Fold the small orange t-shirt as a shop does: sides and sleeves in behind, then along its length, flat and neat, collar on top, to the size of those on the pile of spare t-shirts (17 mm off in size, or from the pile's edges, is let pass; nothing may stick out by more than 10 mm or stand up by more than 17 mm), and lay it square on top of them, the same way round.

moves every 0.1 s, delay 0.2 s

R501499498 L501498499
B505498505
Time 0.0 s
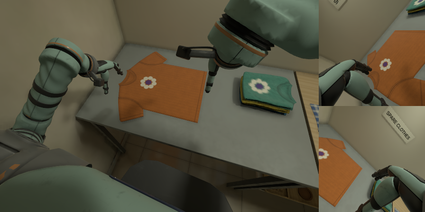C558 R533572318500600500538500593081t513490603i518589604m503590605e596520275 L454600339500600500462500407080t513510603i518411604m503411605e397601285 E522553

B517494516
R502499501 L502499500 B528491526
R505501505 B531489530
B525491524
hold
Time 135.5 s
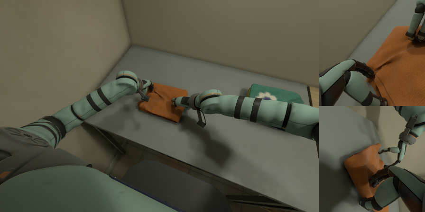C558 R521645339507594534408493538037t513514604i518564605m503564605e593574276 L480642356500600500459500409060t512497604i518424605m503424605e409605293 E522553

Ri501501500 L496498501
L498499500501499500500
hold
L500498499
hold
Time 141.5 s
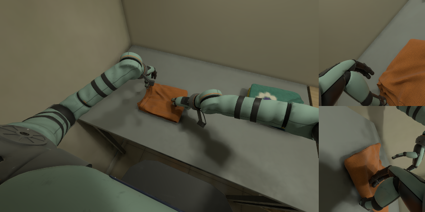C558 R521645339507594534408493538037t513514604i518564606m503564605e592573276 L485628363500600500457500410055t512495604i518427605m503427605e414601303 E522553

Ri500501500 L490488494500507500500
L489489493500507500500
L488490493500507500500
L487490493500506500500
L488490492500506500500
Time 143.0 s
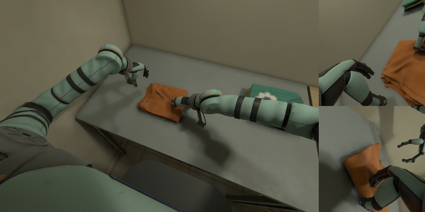C558 R521645339506594535408492538037t513514604i518564605m503564605e593574276 L476620359500600501441501419055t512495604i518427605m503427605e402594300 E522553

R501500498502500502500
R500501499502500502500
R500501499501500503500
R501500498501500503500
hold
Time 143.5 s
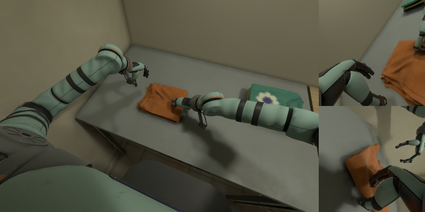C558 R521645339501593537408486537037t512514604i517564605m503564605e594577274 L476620359500600501440501420055t512495604i518427605m503427605e402594300 E522553

hold
hold
hold
Ri501500501
hold
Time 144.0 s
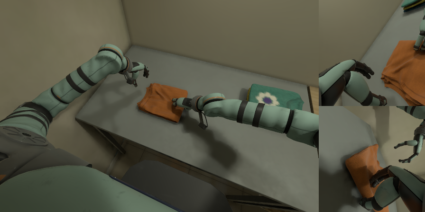C558 R521645339500593537408485537037t512515604i518564605m503564605e595577273 L476620359500600501440501420055t512495604i518427605m503427605e402594300 E522553

hold
Rt501502500i500497499m500499500
Rt501510499i500492498m500496499
Rt502519496i499486497m500493498
Rt503530490i499479494m500489497
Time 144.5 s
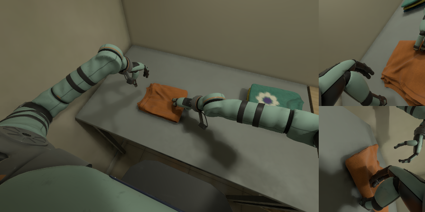C558 R521645339500593537408485537033t512517604i518562605m503563605e595577273 L476620359500600501440501420055t512495604i518427605m503427605e402594300 E522553

R501500499t503529488i499479493m500489497
Rt501515494i500487496
Rt500504499i500493498m500497500
Rt500500501i501495499m500499501
Rt500499501i500496499
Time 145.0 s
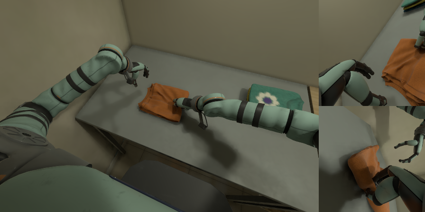C558 R521646339500593537408485537003t514536600i517550603m503552603e595577273 L476620359500600501440501420055t512495604i518427605m503427605e402594300 E522553

Rt500497502i501497500m500500501
R501500499t500500501i500496500m500499501
hold
Rt501509497i500492498m500496499
Rt501513495i500489496m500494498
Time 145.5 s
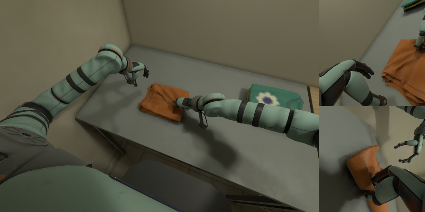C558 R521646339500593537408485537005t514533602i517549604m503552604e595577273 L476620359500600501440501420055t512495604i518427605m503427605e402594300 E522553

Rt503521489i499483492m501491496
Rt503522489i499482492m501492497
Rt503526485i498480490m501491496
Rt502527484i496479490m500490496
R500500499t504528484i499478489
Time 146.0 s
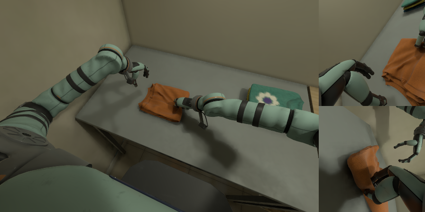C558 R521645339500593537408485537001t514535602i517548604m504548604e595577274 L476620359500600501440501420055t512495604i518427605m503427605e402594300 E522553

Rt504528483
Rt504529483i499477488m500490495
Rm501489495
hold
Rt504530482i499476488
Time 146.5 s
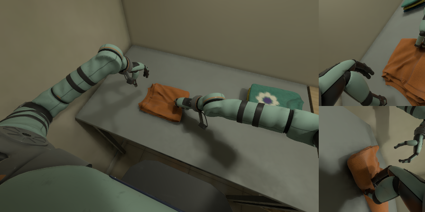C558 R521645339500593537408485537000t514535602i517548605m503547604e595577274 L476620359500600501440501420055t512495604i518427605m503427605e402594300 E522553

hold
hold
R501498499i499476487m499489494 L501498498
R501495499t504531481 L502498497500501500500
R500490500 L504497496500503500500
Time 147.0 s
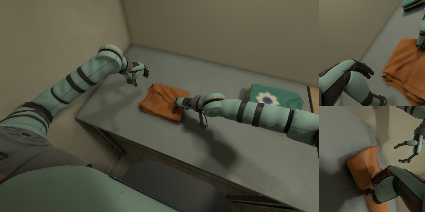C558 R521645339500593537408485537000t514534603i517547605m505547604e595577274 L476620359500600501440501420055t512495604i518427605m503427605e402594300 E522553

R499486500500500501500 L505496495500504500500
R499482499 L505495493500504501500
R500480499 L506495493500504501500
R501479499 L506495493500505500500
R501479499500500499500 L507495493500505500500
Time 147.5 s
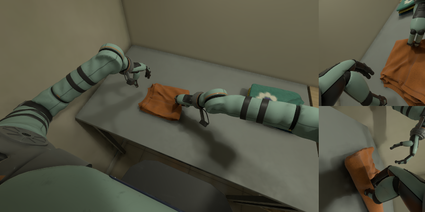C558 R521638339499593537408484537000t514534603i517547605m503546604e597572274 L478619356499600500435500424055t512495604i518427605m503427605e402593301 E522553

R500479499 L507495493500505500500
R501479499499500499500 L506495493500505500500
R501479499 L506495492499505500500
R501479498 L506495492499505500500
R502480498500500499500 L506495493500505500500
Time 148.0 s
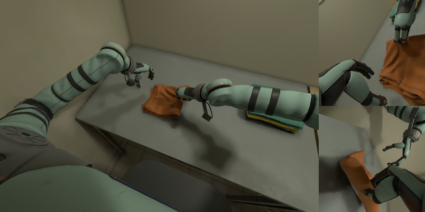C558 R521627339501593537408486537000t514534603i517547605m503546604e599564276 L481617353499600500428500431055t512495604i518427605m503427605e403592302 E522553

R502481498 L506495494500505500500e504503502
R501484499 L506496494500504500500
R501487499 L505497495500503500500
R501490498 L503497496500502500500
R501493498499500499500 L502497497500502500500
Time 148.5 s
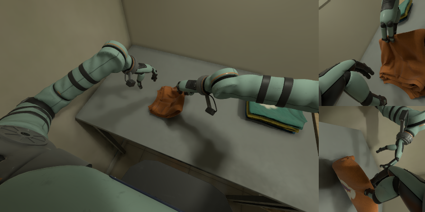C558 R522618339501593537408487537000t514534603i517547605m503546604e600557276 L484615350499600500422499437055t512495604i518427605m503427605e404592303 E522553

hold
R500498499
hold
hold
hold
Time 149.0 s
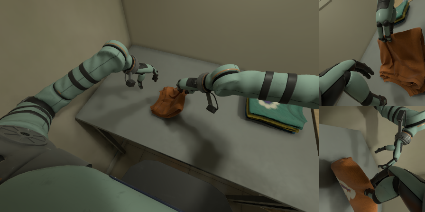C558 R522617339502593536408488537000t514534603i517547605m503546604e600555277 L485615350499600500421499438055t512495604i518427605m503427605e404592304 E522553

hold
hold
R501494498 L501498498500501500500
R501488498 L503498498500502500500
R501482498500500499500 L504498497500504500500
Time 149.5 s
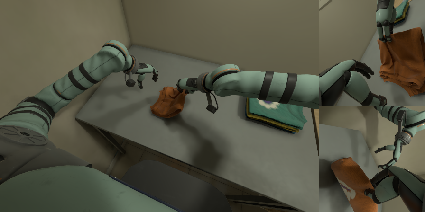C558 R522616339502593536408488537000t514534603i517547605m503546604e600554277 L485615349500600500421499439055t512495604i518427605m503427605e404592304 E522553

R503478498 L505497496500505500500
R505474499500500498500 L507497496500506500500
R506471499499499498500 L508497496500507500500
R508471498499499498500 L508497496501508500500
R509472498 L508497496500508499500
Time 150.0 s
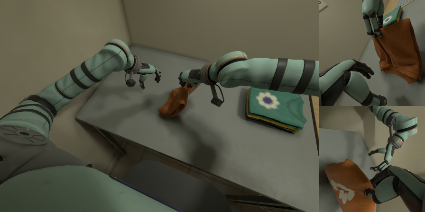C558 R524604339505593535408491537000t514534603i517547605m503546604e601544276 L488614348499600499415499447055t512495604i518427605m503427605e405592305 E522553

R511473499499500498500 L508496495500508499500
R512475499499500498500 L508496495500508500500
R515476499499500498500 L508497495500507500500
R519476500499500498500 L508497496500507500500
R521476500499500498500 L508497496500508500500
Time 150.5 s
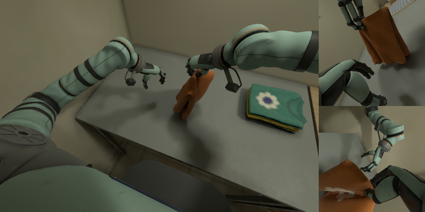C558 R530590339508594534407494537000t514534603i517547605m503546604e604533272 L492614346500600500408500460055t512495604i518427605m503427605e408591308 E522553

R523477500499501498500 L508497495500508500500
R525480500499501498500 L508496496500508500500
R526482500499500498500 L508497496500508500500
R526485500e509494490 L508497496500507500500
R525487499500500499500e509496489 L508497496500507500500
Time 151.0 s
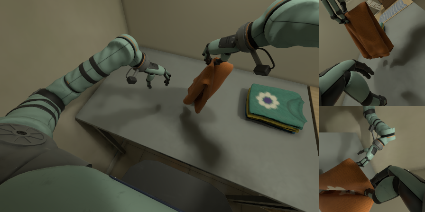C558 R543579340511594532407498537000t514534603i517547605m503546604e610528266 L496613345500600500403500475055t512495604i518427605m503427605e411591310 E522553

R525488497500500499500 L507497495500508500500
R526489497 L507496495501508500500
R528490497 L508497496500507499500
R528491496 L508497496500507499500
R527492496 L507497496500508500500
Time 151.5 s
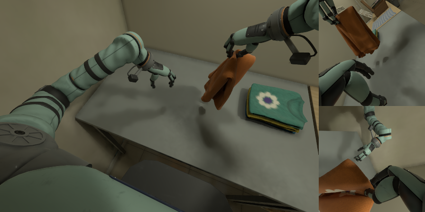C558 R558573339512594532407499537000t514534603i517547605m503546604e616527258 L500612343500600500401500489055t512495604i518427605m503427605e415590313 E522553

R526494496 L507497496500507500500
R523496496 L506497496500506500500
R518496496 L504498497500505500500
R513497497 L502498498500503500500
R508498498 L501498498500502500500e505503500
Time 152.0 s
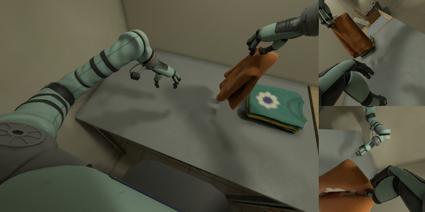C558 R571571338512594532407499537000t514534603i517547605m503546604e620529252 L504611342500600500400500502055t512495604i518427605m503427605e418590315 E522553

hold
hold
R500499499
hold
hold
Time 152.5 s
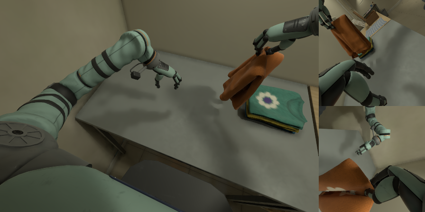C558 R573571338512594532407499537000t514534603i517547605m503546604e621530251 L504611341500600500400500503055t512495604i518427605m503427605e419590315 E522553

hold
R499498499
R498498499
hold
hold
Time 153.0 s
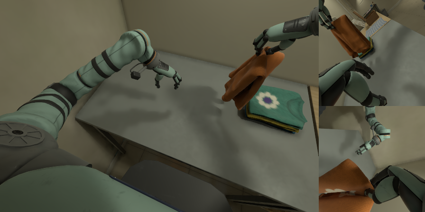C558 R573571338512594532407499537000t514534603i517547605m503546604e621530251 L504611341500600500400500503055t512495604i518427605m503427605e419590315 E522553

hold
hold
hold
hold
hold
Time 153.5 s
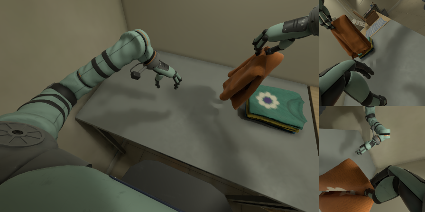C558 R573571338512594532407499537000t514534603i517547605m503546604e621530251 L504611341500600500400500503055t512495604i518427605m503427605e419590315 E522553

hold
hold
hold
hold
hold
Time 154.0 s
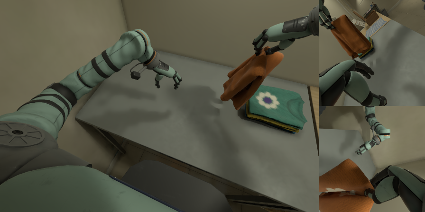C558 R573571338512594532407499537000t514534603i517547605m503546604e621530251 L504611341500600500400500503055t512495604i518427605m503427605e419590315 E522553

hold
hold
hold
hold
hold
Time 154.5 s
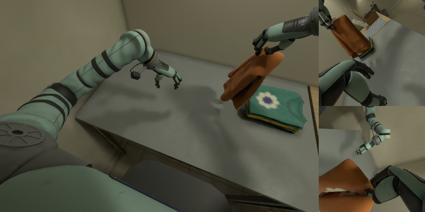C558 R573571338512594532407499537000t514534603i517547605m503546604e621530251 L504611341500600500400500503055t512495604i518427605m503427605e419590315 E522553

hold
hold
hold
hold
hold
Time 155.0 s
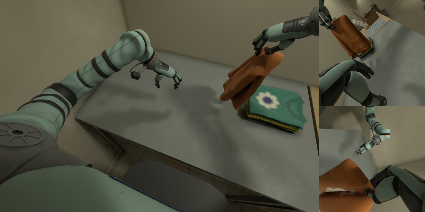C558 R573571338512594532407499537000t514534603i517547605m503546604e621530251 L504611341500600500400500503055t512495604i518427605m503427605e419590315 E522553

hold
hold
hold
hold
hold
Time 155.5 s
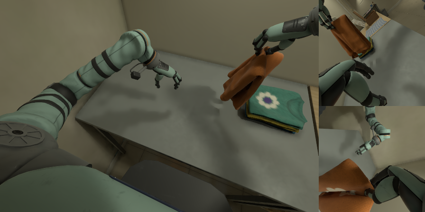C558 R573571338512594532407499537000t514534603i517547605m503546604e621530251 L504611341500600500400500503055t512495604i518427605m503427605e419590315 E522553

hold
hold
hold
hold
hold
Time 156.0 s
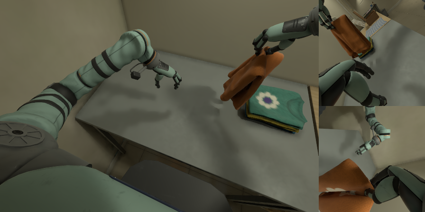C558 R573571338512594532407499537000t514534603i517547605m503546604e621530251 L504611341500600500400500503055t512495604i518427605m503427605e419590315 E522553

hold
hold
hold
hold
hold
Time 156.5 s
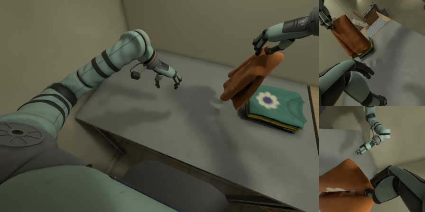C558 R573571338512594532407499537000t514534603i517547605m503546604e621530251 L504611341500600500400500503055t512495604i518427605m503427605e419590315 E522553

hold
hold
hold
hold
hold
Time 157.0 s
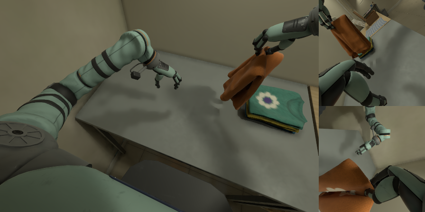C558 R573571338512594532407499537000t514534603i517547605m503546604e621530251 L504611341500600500400500503055t512495604i518427605m503427605e419590315 E522553

hold
hold
hold
hold
hold
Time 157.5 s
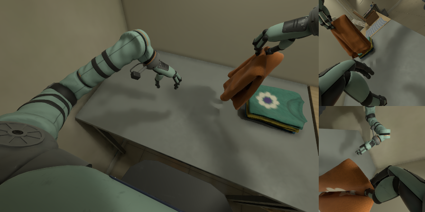C558 R573571338512594532407499537000t514534603i517547605m503546604e621530251 L504611341500600500400500503055t512495604i518427605m503427605e419590315 E522553

hold
hold
hold
hold
hold
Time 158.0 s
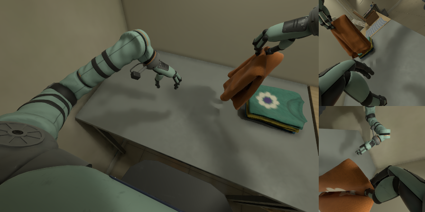C558 R573571338512594532407499537000t514534603i517547605m503546604e621530251 L504611341500600500400500503055t512495604i518427605m503427605e419590315 E522553

hold
hold
hold
hold
hold
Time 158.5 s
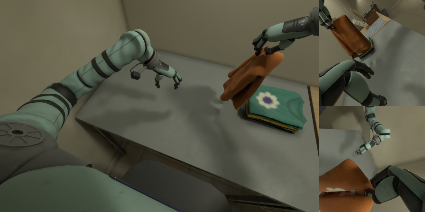C558 R573571338512594532407499537000t514534603i517547605m503546604e621530251 L504611341500600500400500503055t512495604i518427605m503427605e419590315 E522553

hold
hold
hold
hold
hold
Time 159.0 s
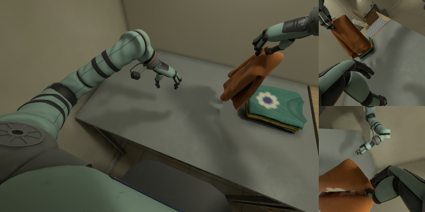C558 R573571338512594532407499537000t514534603i517547605m503546604e621530251 L504611341500600500400500503055t512495604i518427605m503427605e419590315 E522553

hold
hold
hold
R503499498
R506498498
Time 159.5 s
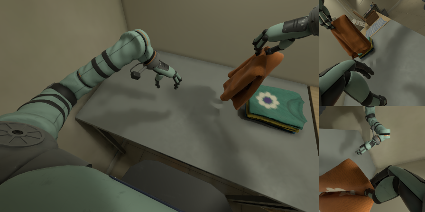C558 R573571338512594532407499537000t514534603i517547605m503546604e621530251 L504611341500600500400500503055t512495604i518427605m503427605e419590315 E522553

R510498499500500499500
R514498499
R517498498
R519497498e503500496
R521498498500500499500
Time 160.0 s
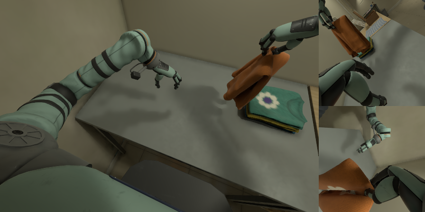C558 R579571338513594532407500537000t514534603i517547605m503546604e622531249 L504611341500600500400500503055t512495604i518427605m503427605e419590315 E522553

R521498498
R520498497499501499500
R521498497
R520498497500500499500m501490495
R520498497500500499500
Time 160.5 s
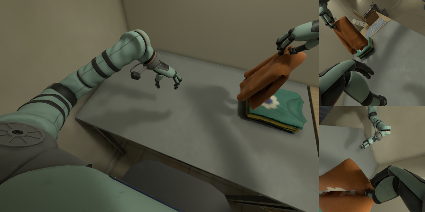C558 R591571337514594531407501538000t514534603i517547605m503546604e624531246 L504611341500600500400500503055t512495604i518427605m503427605e419591315 E522553

R520498496
R519498496500500499500t504532481
R520498496500500498500i499475487
R520498495
R519498495499500499500m502490495
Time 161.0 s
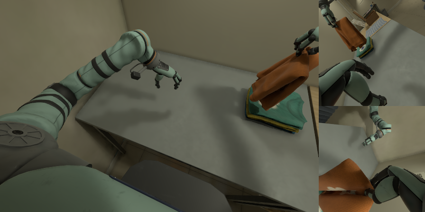C558 R603571336516594531407503537000t514534603i517547605m502545604e625533243 L504611341500600500400500503055t512495604i518427605m503427605e419591315 E522553

R519499495499500498500i499474486e501497499
R519499494t504533480m502489495
R520498494499501498500
R520498494499501498500
R519500494499500498500
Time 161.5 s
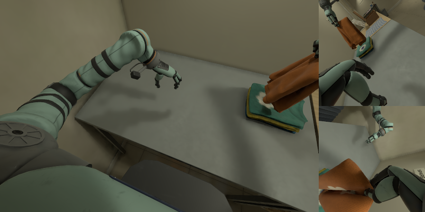C558 R614570333518594530408506538000t515534603i517547606m505545605e626532241 L504611341500600500400500503055t512495604i518427605m503427605e419590315 E522553

R519500494499500498500
R520500493500500498500
R520500493500500498500
R519500493499500498500
R519500493499500498500
